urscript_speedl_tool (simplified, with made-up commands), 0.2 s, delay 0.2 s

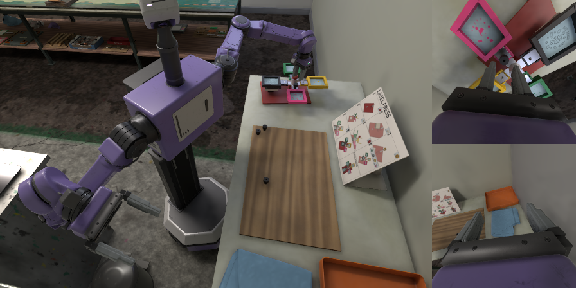R -176 490 171, 88 36 -31, -33 -3 -95, 94. L 413 825 1145, 0 100 0, -55 0 83, 35. Base. Camera 986, -4 77 63, 100 5 0

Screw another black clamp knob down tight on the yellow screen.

right: speedl(in_tool([0.000, 0.000, 0.000, 0.00, 0.00, 0.00]), a=5)
right: rq_move(0)
left: speedl(in_tool([0.001, -0.002, -0.005, 0.00, 0.00, 0.00]), a=5)
left: rq_move(159)
set_base([0.000, 0.000, 0.00])
